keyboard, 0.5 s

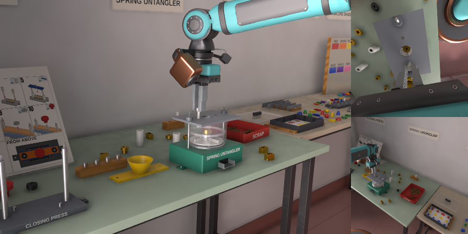R 70 225 1108, 0 100 -1, 67 0 -75, 13. Camera 396, 0 23 97, 100 -2 0

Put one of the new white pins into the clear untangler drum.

> f13 x4
